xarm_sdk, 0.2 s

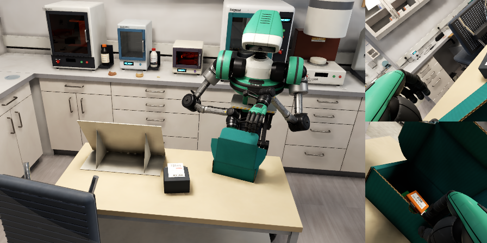R 429 -66 901, 22 3 -97, 97 12 22, 0, tips 16 42 123, 21 55 126, 4 52 125, -14 48 122, -28 49 110. L 527 8 1110, 41 -10 -91, -88 22 -42, 43, tips 15 -18 124, 21 -76 125, 4 -77 125, -12 -76 122, -28 -78 109. Base. Camera 1925 39 1818, -87 -23 -45, -27 96 3
right.set_servo_cartesian([428.7, -65.9, 901.2, 167.0, 0.0, 97.0])
right.set_gripper_position(0)
right.move_thumb(16.0, 42.5, 122.8)
right.move_index(21.0, 54.9, 126.0)
right.move_middle(4.4, 51.8, 124.7)
right.move_ring(-13.6, 48.0, 122.4)
right.move_little(-28.0, 48.9, 109.7)
left.set_servo_cartesian([527.4, 7.7, 1110.0, -154.9, 0.1, -104.2])
left.set_gripper_position(383)
left.move_thumb(14.9, -18.0, 124.3)
left.move_index(20.9, -75.9, 125.4)
left.move_middle(4.1, -76.6, 125.3)
left.move_ring(-12.3, -76.1, 121.9)
left.move_little(-27.6, -78.3, 109.4)
base.move(0.0, 0.0, 0.0)

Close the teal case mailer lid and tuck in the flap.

right.set_servo_cartesian([427.8, -66.5, 887.0, 168.2, 0.2, 96.8])
right.set_gripper_position(1)
right.move_thumb(19.0, 73.2, 105.8)
right.move_index(19.3, 33.1, 115.9)
right.move_middle(4.9, 42.5, 120.0)
right.move_ring(-11.9, 42.8, 119.6)
right.move_little(-27.7, 49.6, 109.6)
left.set_servo_cartesian([549.5, 6.3, 1105.8, -154.7, 0.0, -103.6])
left.set_gripper_position(385)
left.move_thumb(15.0, -18.0, 124.3)
left.move_index(20.6, -76.4, 125.4)
left.move_middle(4.1, -76.0, 125.3)
left.move_little(-27.7, -78.5, 109.4)
